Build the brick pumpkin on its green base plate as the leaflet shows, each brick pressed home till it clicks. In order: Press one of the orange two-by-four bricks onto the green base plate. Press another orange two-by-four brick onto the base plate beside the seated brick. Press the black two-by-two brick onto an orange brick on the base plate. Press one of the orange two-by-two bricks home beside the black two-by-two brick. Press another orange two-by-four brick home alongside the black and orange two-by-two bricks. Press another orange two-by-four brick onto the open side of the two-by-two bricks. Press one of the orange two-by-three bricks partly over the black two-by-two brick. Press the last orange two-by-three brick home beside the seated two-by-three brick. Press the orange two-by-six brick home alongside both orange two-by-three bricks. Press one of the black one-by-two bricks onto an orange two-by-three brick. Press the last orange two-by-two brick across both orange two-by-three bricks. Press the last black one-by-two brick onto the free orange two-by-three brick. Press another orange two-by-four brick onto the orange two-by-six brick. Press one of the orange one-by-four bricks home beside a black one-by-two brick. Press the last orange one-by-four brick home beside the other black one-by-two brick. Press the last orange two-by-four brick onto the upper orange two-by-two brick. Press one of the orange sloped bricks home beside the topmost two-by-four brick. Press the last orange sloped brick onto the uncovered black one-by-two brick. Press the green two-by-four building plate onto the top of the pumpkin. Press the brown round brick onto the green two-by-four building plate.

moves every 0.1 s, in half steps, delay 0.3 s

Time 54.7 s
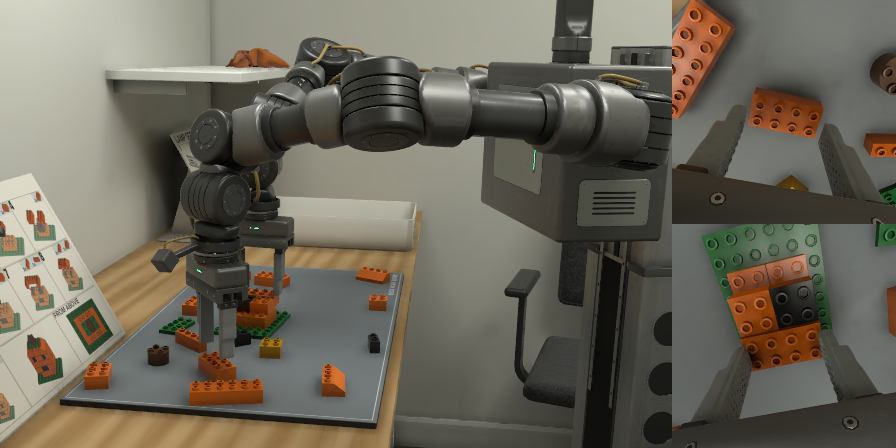C511 R467600593500600500403500523057e490507645 L458603530500600500447500585061e513514511

R499534502
R499532502
R499526502
R499510502
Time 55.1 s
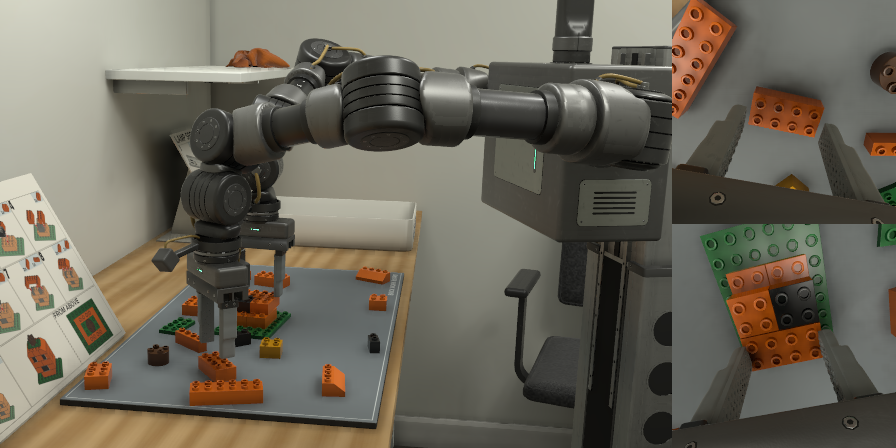C511 R467601593500600500403500523057e490508645 L458603530500600500447500585061e513514511

R499502502
hold
hold
R502502501
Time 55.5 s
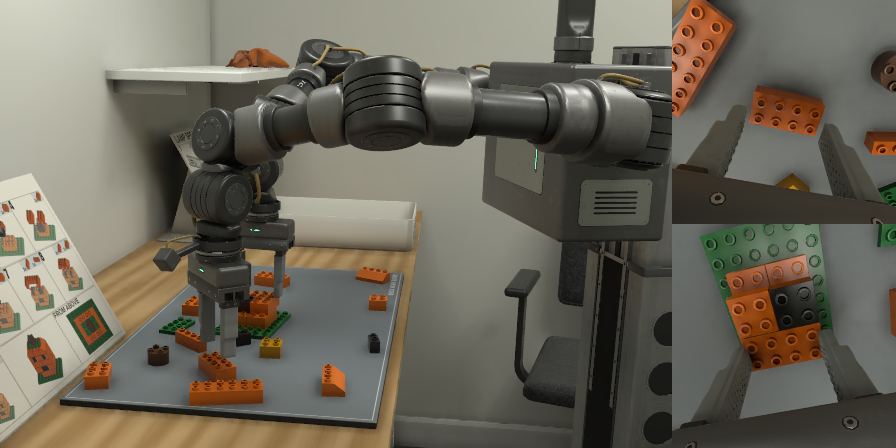C511 R467601593500600500403500523057e490508646 L458603530500600500447500585061e513515511

hold
R502502501500500500510 L500502500
L501514503
L503524504e497508505
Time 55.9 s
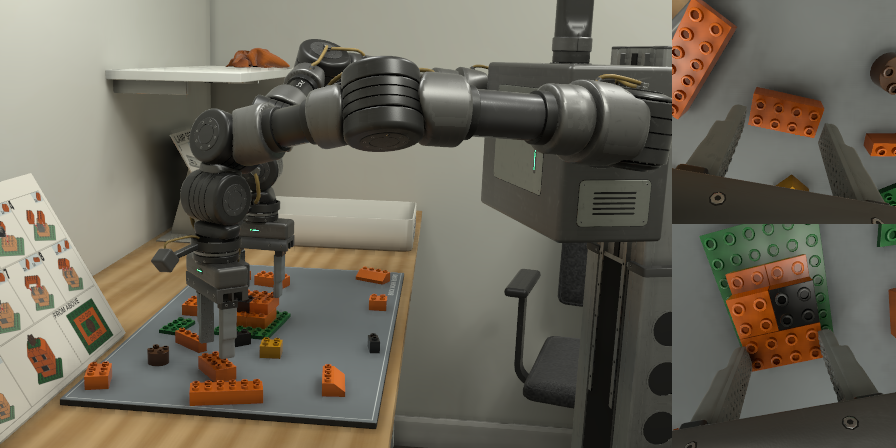C511 R467601593500600500403500523057e490508645 L458603530500600500447500585061e513514511

L503526504
L499518502500500500460
L500512500500500500460
R500502500 L500502500500500500460
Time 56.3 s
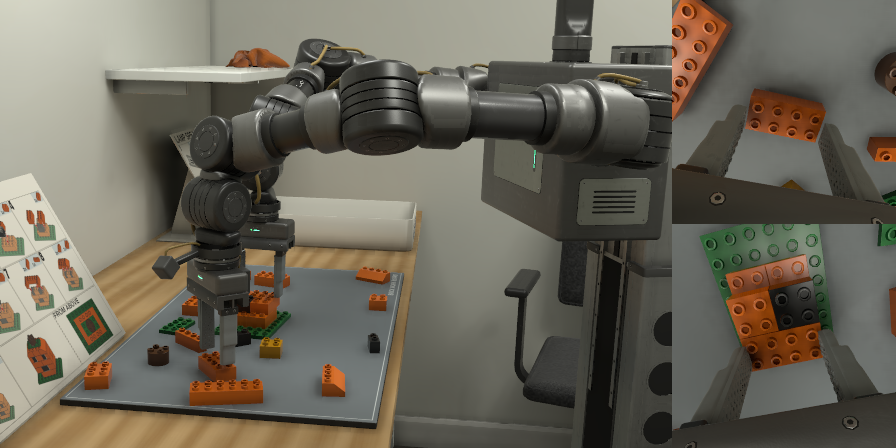C511 R467601593500600500403500523057e490508646 L458606531500600500447500585061e513516511

L500502500500500500460
R500500500 L500500500500500500490
R500492500 L500494500500500500490
R498480504500502500495 L500484504500498500490
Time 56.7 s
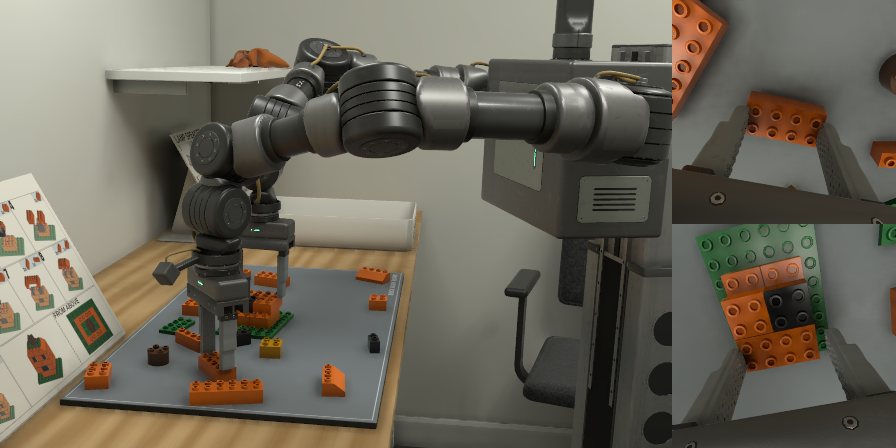C511 R467601593500600500403500523067e490507645 L458608531500600500447500585056e513517512

R491466524 L503474530500486500500
R485456550500504500500 L508470559500472500500
R479448574500504500500 L508468581500462500500e492476536
R475442586500506500500 L509466588499460497500e491470547
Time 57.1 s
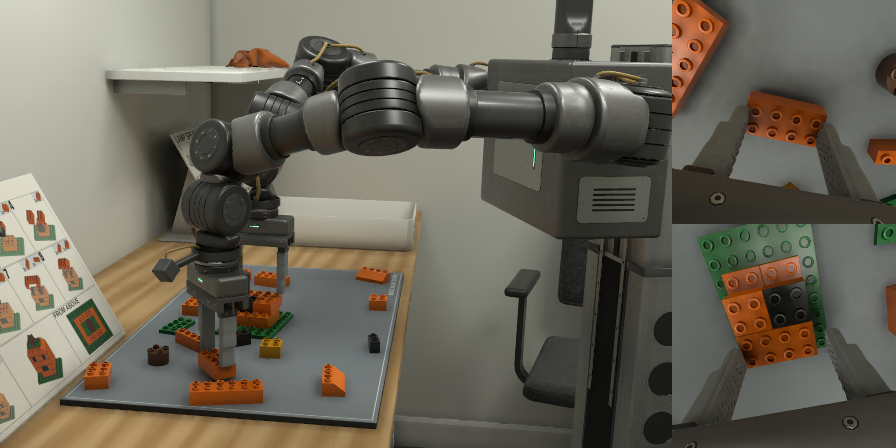C511 R467598595500600500403500524066e490505647 L458605533500600500444500583056e513515512

R474436589500506500500 L510466591501458498500e491470553
R474436587501506498500 L511470589500456500500e491478551
R474438587501506498500 L511472589500456500500e493476558
R475440586500506500500 L509474588500456500500e493480561
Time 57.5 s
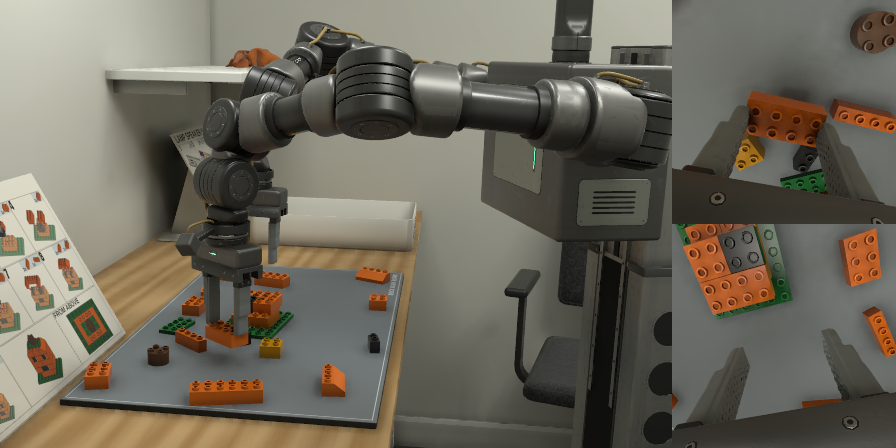C511 R463588609499600500404500527062e489499658 L460599547500600500426500568056e511511518

R477444582500506500500 L509482590500456500500e495482566
R479448572 L510492587500458500500e496490565
R486464549e516468527 L508500563500470500500
R491478529502502501500e511474510 L505502536502482501500
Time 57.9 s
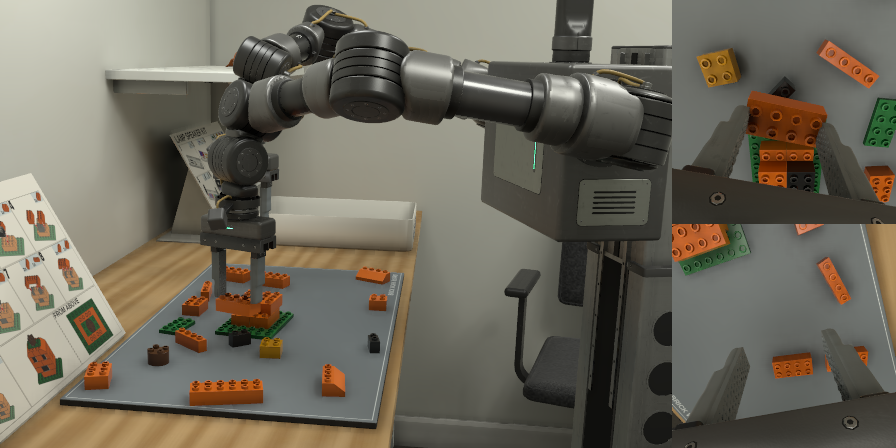C511 R458576626500600499405500531062e491491673 L462594565500600500409500542056e510507529

Re506486501 L502502514503492499500
R500496500
R500500500
hold
